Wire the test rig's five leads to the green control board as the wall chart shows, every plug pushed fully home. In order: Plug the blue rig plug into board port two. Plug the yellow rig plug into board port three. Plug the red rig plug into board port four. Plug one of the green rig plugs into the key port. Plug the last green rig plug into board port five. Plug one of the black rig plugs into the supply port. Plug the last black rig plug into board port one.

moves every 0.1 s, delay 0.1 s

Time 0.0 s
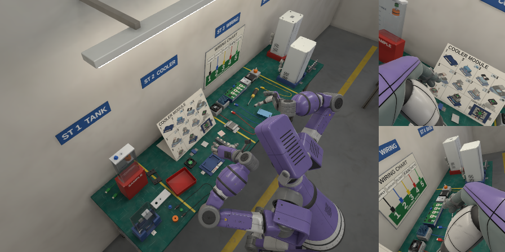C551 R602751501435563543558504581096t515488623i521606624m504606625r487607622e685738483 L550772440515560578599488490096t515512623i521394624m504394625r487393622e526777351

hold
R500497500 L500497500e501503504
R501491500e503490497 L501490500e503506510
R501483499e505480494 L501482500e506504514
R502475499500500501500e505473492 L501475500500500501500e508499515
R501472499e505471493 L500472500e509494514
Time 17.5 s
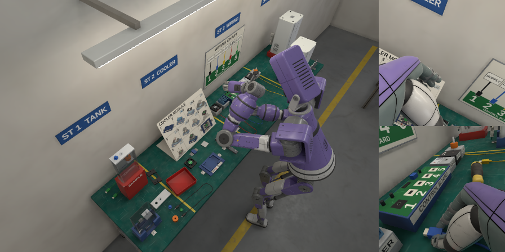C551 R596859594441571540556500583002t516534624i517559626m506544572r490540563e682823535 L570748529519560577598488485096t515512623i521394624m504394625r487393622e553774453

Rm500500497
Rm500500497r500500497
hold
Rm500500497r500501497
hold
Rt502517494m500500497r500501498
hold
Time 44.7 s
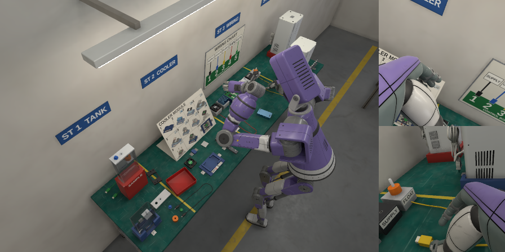C551 R659854640443571542559500581015t515525624i515568625m506544574r490540566e720789552 L570747529519560577598488485096t515512623i521394624m504394625r487393622e553774453

R489513507
R491512505
R494510504e491506505
R496507503
hold
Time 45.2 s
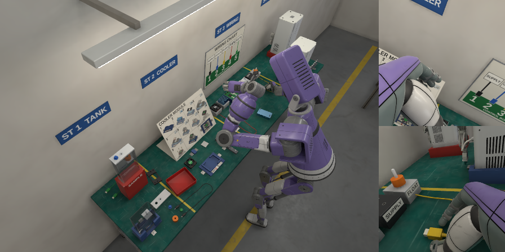C551 R654859642443571542560500580015t515525624i515568625m506544574r490540566e714794555 L570748529519560577598488485096t515512623i521394624m504394625r487393622e553774453

R500501500
hold
Rt500503500i500497500
Rt500505500i500495500
Rt499505500i500495500
Rt499505500i500494500
Rt499505500i500493500
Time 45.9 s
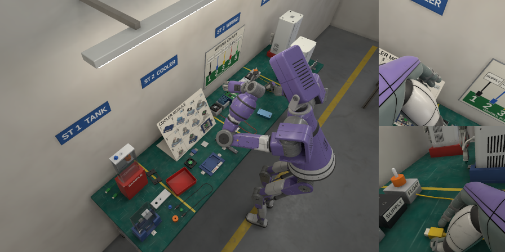C551 R654859643443571542560500580009t516530625i515564626m506544574r490540566e714794555 L570747529519560577598488485096t515512623i521394624m504394625r487393622e553774453

Rt499505500i500493500
Rt499506500i501493500
Rt500504499i501495499
Rt500510497i502489496m500500498r500500498
Rt501516494i503483493m500500497r500500497
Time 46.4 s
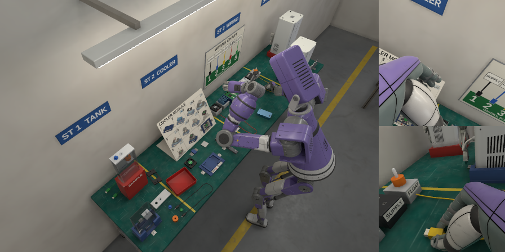C551 R654859642443571542560500580004t516532625i516560627m506544574r490540566e714794555 L570748529519560577598488485096t515512623i521394624m504394625r487393622e553774453

Rt501519493i503482493m500500497r500500497
Rt501520493i503482493m500500497r500500497
Rt500517494i502484494m500500497r500500497
Rt500515495i502485495m500500497r500500497
Rt500514496i502487496m500500497r500500497
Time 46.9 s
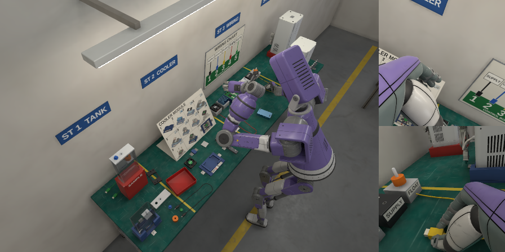C551 R654859642443571542560500580003t516533625i516558626m507544569r490540561e714794555 L570747529519560577598488485096t515512623i521394624m504394625r487393622e553774453

Rt500516495i502486495m500500497r500501497
Rt501518494i503484494m500500497
Rt501516495i503485495m500500497r500501498
Rt501518494i503484494m500500497r500501498
Rt501516495i502485494
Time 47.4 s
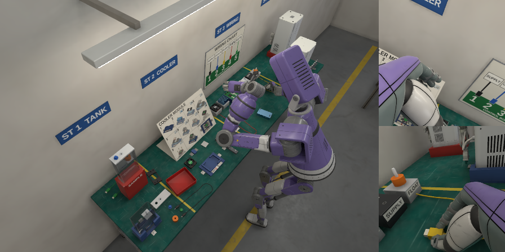C551 R654859642443571542560500580003t516532625i517558626m507544564r490542557e714794555 L570748529519560577598488485096t515512623i521394624m504394625r487393622e553774453

Rt500511497i500491497m500501498r500501499
Rt500510497m500501499
hold
Rt500512497i501489497
Rt501514496i502488496
R500500500t501516495i503485495
R501495499t501518494i503484494
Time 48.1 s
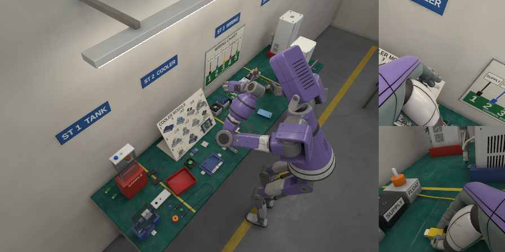C551 R654859642443571542560500580004t516532625i516558626m507545563r490543556e714794555 L570747529519560577598488485096t515512623i521394624m504394625r487393622e553774453

R502488499t501516495i502485495
R503482498t501511497i501490496
R504479497t501510497i501491497
R504480497e511484501
R504483497m500500501e509485501
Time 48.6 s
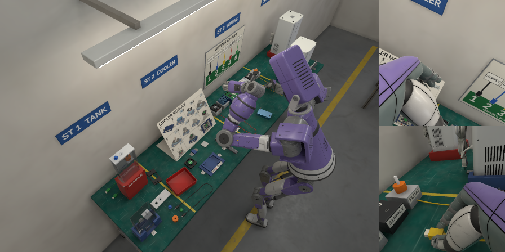C551 R656852641443571542560500580004t516533625i516559626m507545563r490543556e719788555 L570747529519560577598488485096t515512623i521394624m504394625r487393622e553774453

R503490498
hold
R500500500
hold
R499498501501499499500
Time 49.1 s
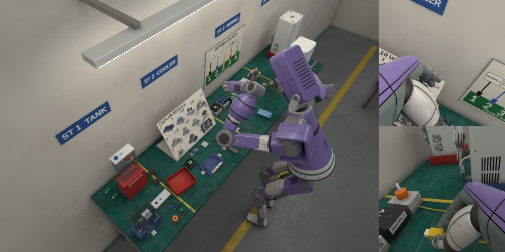C551 R657848641443571542560500580004t516533624i516559626m507545564r490543556e720785555 L570748529519560577598488485096t515512623i521394624m504394625r487393622e553774453

R494487503505494496500
R487475506510488493500
R481465508514482489500e504483508
R478460509517478487500e504479510
R476460508519476486500e503481509
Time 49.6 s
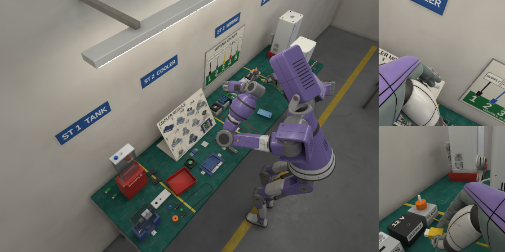C551 R650835644444571542538477590004t516533624i516559626m507545564r490543556e722779558 L570748529519560577598488485096t515512623i521394624m504394625r487393622e553774453

R476462507519476486500i501489496
R476465505519476486500t502512497i502487496
R477469503519477486500t502514496i503486495m500500499
R478474502519477486500t501512497i502488496
R477476501519476486500t501514496i502486495
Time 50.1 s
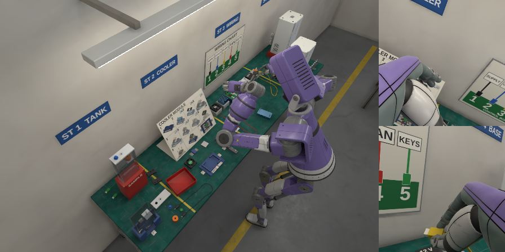C551 R637817646445571543489443581004t516533625i516559626m507545563r490543556e722774561 L570747529519560577598488485096t515512623i521394624m504394625r487393622e553774453

R478480500518477487500t501516495i502485494
R478483498518477487500t502518494i503483494
R479488496519477486500t502519493i503482493
R478491495519476486500
R478495493518476486500i503481493
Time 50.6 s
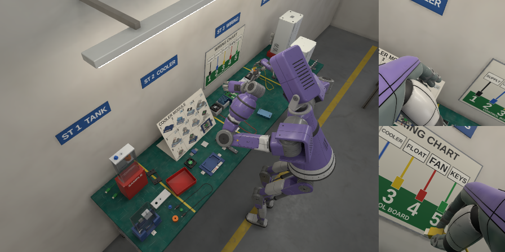C551 R626809645445571544445430545003t516533624i516559626m507545563r490543556e717783561 L570748529519560577598488485096t515512623i521394624m504394625r487393622e553774453

R478497492518476486500t501518494e477525504
R478501490519476486500e478517507
R478504489518476486500e480508511
R478508487519476486500
R478511486519476485500
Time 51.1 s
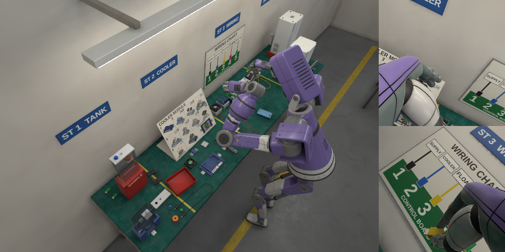C551 R616810641444571544421439498003t516533624i516559626m507545563r490543556e708790564 L570748529519560577598488485096t515512623i521394624m504394625r487393622e553774453

R479516485519476485500
R479518484519476485500
R480523481518477486500
R479526480518476486500
R481529480518477486500
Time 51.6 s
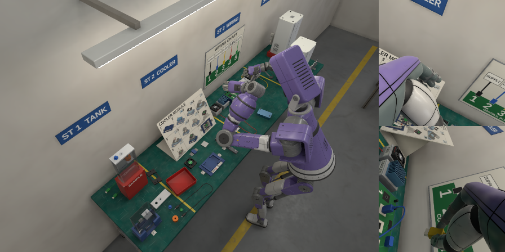C551 R604821631444570544422474443003t516533624i516559626m507545563r490543556e698788572 L570748529519560577598488485096t515512623i521394624m504394625r487393622e553774453

R481531481517479487500
R485532487511486490500
R489533495506492494500
R493530501502496498500
R494526503t501515495i502483494
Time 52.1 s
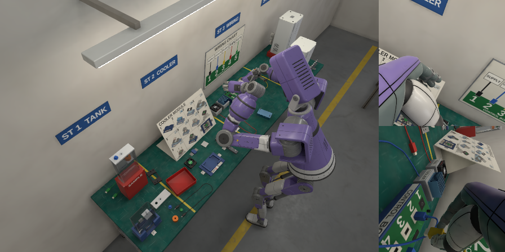C551 R597836626444570544435497424003t516533624i516559626m507545563r490543556e690789575 L570748529519560577598488485096t515512623i521394624m504394625r487393622e553774453

R497515502500500500500t501510497i502488496
R499507501t501508498i502490497
hold
R500500500t500509498m500500501
hold
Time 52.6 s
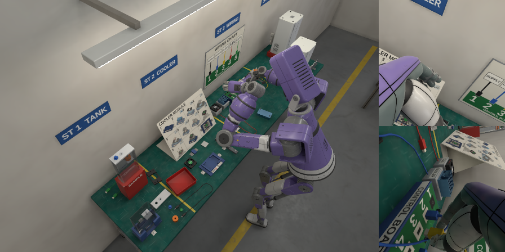C551 R596841627444570544436496423004t516532625i516559626m507545563r490543556e686793574 L570747529519560577598488485096t515512623i521394624m504394625r487393622e553774453

R500500500
R499505499502500500500
R499510498503499500500
R499509498
hold
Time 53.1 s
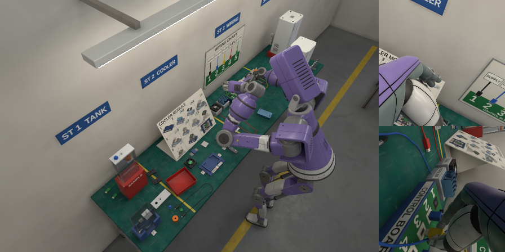C551 R595844626443569545437499423004t516532625i516559626m507545564r490543556e685794573 L570748529519560577598488485096t515512623i521394624m504394625r487393622e553774453

R500500500501500500500
R500500500
hold
hold
R499501500499501501500
R499501500498501501500
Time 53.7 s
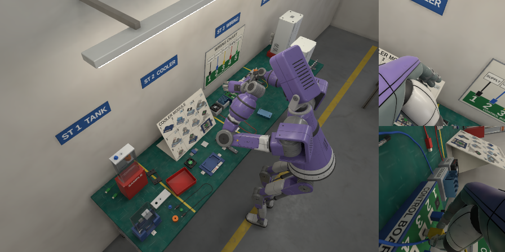C551 R595844626443569546436499423004t516532625i516559626m507545564r490543556e685794573 L570748529519560577598488485096t515512623i521394624m504394625r487393622e553774453

R500502500
R500503500500501500500
R500504500500502500500
R500503500499503499500
R499502501496503496500t502512497i501489496
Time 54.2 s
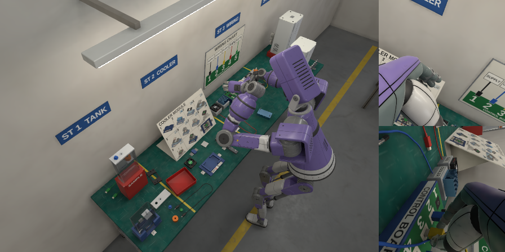C551 R595845626444569546434497425004t515533625i516559626m507545564r490543556e685795573 L570747529519560577598488485096t515512623i521394624m504394625r487393622e553774453

R499501501492502492500t501514496i502486495e490494507
R498501502490501489500t501516495i502484494m500500499
R498501502490502488500t501517495i503483494
R498501502490502488500t502519494i503481493
R499501501490501488500t503519493
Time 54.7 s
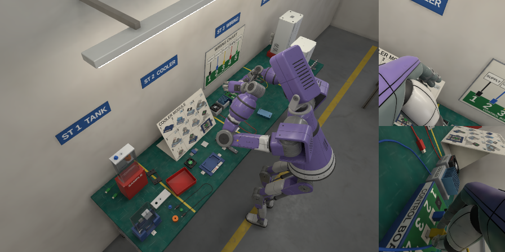C551 R595845626459584536431497428003t514533625i516559626m507545563r490543556e679790577 L570748529519560577598488485096t515512623i521394624m504394625r487393622e553774453

R499501502489501488500
R499502501490501489500i503480492
R500502501494501493500
hold
hold
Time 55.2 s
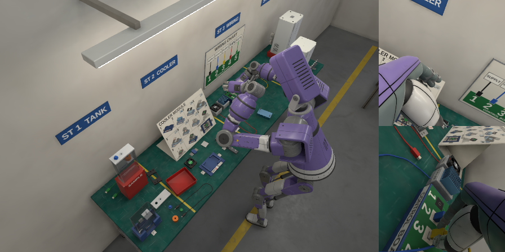C551 R594845627471592525430498429003t513534624i515559626m507545563r490543556e670788580 L569748529519560577598488485096t515512623i521394624m504394625r487393622e553774453

R503504499501503505500
R504506498503506510500
R504506499502507508500
R502505500501506503500
R500505500500506501500
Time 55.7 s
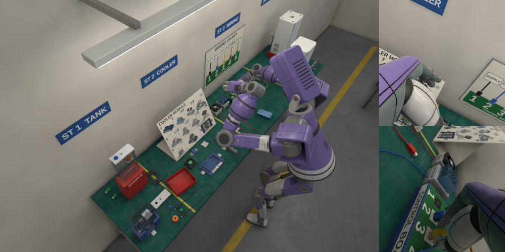C551 R595846626464588531425492435003t512534624i515559626m507545563r490543556e677790578 L570747529519560577598488485096t515512623i521394624m504394625r487393622e553774453

R501506500499507500500
R501506500499506500500
R501507500500505499500
R501507500500500499500
R502507500500495499500
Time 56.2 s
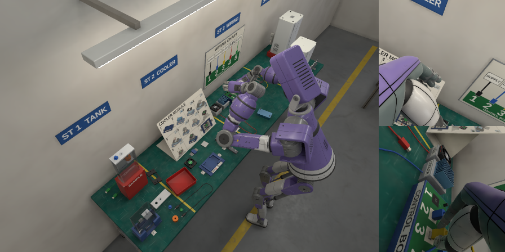C551 R595846626466588533420492441003t511534624i515559626m507545563r490543556e680790578 L570747529519560578598488485096t515512623i521394624m504394625r487393622e553774453

R502507501499493499500
R501507501499494499500
R501506500500496499500
hold
hold
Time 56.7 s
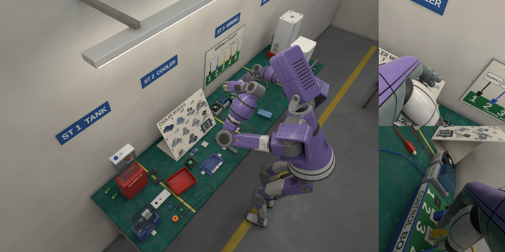C551 R595846626464588530425492434002t511534624i515559626m507545563r490543556e677790578 L570748529519560577598488485096t515512623i521394624m504394625r487393622e553774453

hold
R503508500501501505500t507526490i506472487
R504509499502503510500t508532486i507467483
R504510499502504508500i507466483
R503510500500503504500
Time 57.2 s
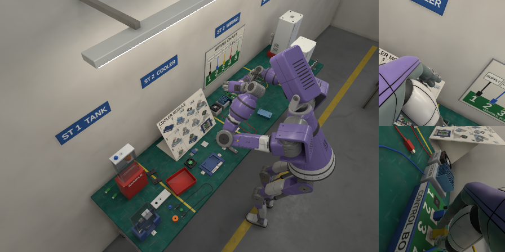C551 R596847626456583534424486437001t510536623i516559626m507545563r490543556e681793575 L570747529519560578598488485096t515512623i521394624m504394625r487393622e553774453

R502511501499502501500t509531486
R502512501499502500500
R502512501499502499500
R501511502
R501510502
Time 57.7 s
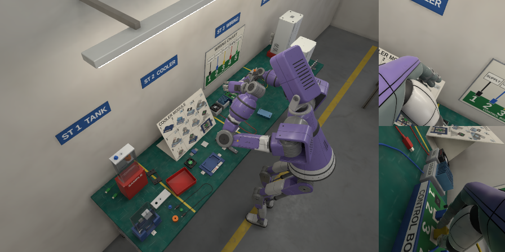C551 R596848626455583534422483439000t508537622i516560627m507545563r490543556e681794575 L570747529519560578598488485096t515512623i521394624m504394625r487393622e553774453

hold
hold
R500509501500499498500
hold
hold
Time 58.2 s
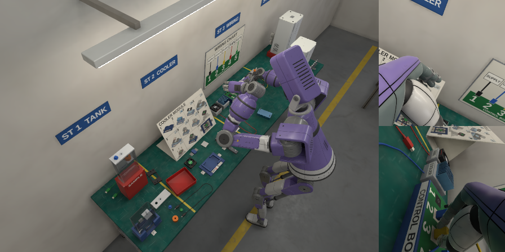C551 R596848626455583534423484438000t507537622i516560627m507545563r490543556e681794575 L570747529519560578598488485096t515512623i521394624m504394625r487393622e553774453

R501509502497502502500
R501509503493503504500
R501510502494504503500
R501512502497505501500
R501512501499503500500
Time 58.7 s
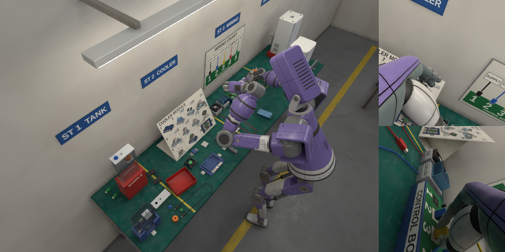C551 R596849626452582531421475444000t507538622i516560627m507545563r490543556e681795573 L570747529519560578598488485096t515512623i521394624m504394625r487393622e553774453

R500512501500500499500
hold
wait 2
R500509501t512525490i506468484m500500501
R500507501t510512496i503482492m500500502r500499504
R500504501500497497500t509495502i500500498m500499506r500499505
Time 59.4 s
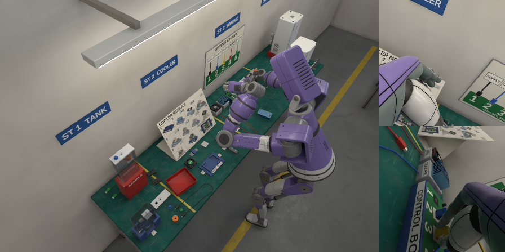C551 R596849626452582531421475444000t506538622i516560626m507545563r490543556e681796573 L570747529519560578598488485096t515512623i521394624m504394625r487393622e553774453

R499500501501495496500t509490502i499506499m499499510r500497507
R499499501501496497500t510489502i499506499r500498507
R500498500t508490502i499506500r500499505
Rt507491501m500500502
Rt506492501
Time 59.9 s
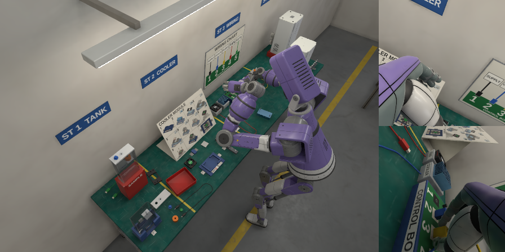C551 R596848627453583530423479440010t514529624i515565625m506544573r490540566e680794575 L570747529519560577598488485096t515512623i521394624m504394625r487393622e553774453

Rt505493501
hold
R501503500500500499500t504494502
R502502499t503494502i499503501
R505496498t503493502
R508488496
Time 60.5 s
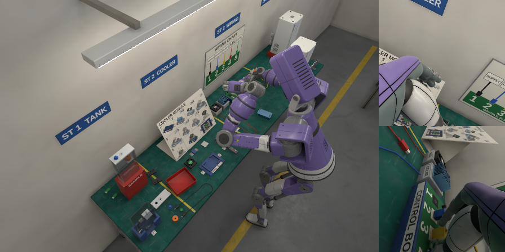C551 R596847626454584530423479439014t516526625i515568626m506544574r490540566e681793575 L570747529519560577598488485096t515512623i521394624m504394625r487393622e553774453

R511475494e524489500
R511467492499502501500t498503499i501499499
R504469493496509504500t497505499
R496476495492517507500
R490484496489523510500
